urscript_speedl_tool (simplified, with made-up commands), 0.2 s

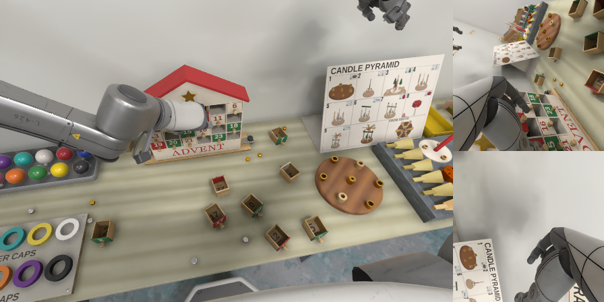R 357 221 536, 64 72 28, -46 7 89, 34, tips 13 16 134, 16 86 135, 7 47 80, -11 43 71. L -94 446 413, -11 83 55, -98 1 -21, 34, tips 13 -16 134, 16 -85 135, 7 -47 80, -11 -43 71. Base. Camera 660, 0 80 60, 100 0 0

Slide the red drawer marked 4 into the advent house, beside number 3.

right: speedl(in_tool([0.000, 0.000, 0.000, 0.00, 0.00, 0.00]), a=5)
right: rq_move(171)
right: set_thumb([0.000, 0.000, 0.000])
right: set_index([0.000, 0.000, 0.000])
right: set_middle([0.000, 0.000, 0.000])
right: set_ring([0.000, 0.000, 0.000])
left: speedl(in_tool([-0.030, 0.020, 0.021, 0.00, 0.00, 0.00]), a=5)
left: rq_move(170)
left: set_thumb([0.000, 0.000, 0.000])
left: set_index([0.000, 0.000, 0.000])
left: set_middle([0.000, 0.000, 0.000])
left: set_ring([0.000, 0.000, 0.000])
set_base([0.000, 0.000, 0.00])
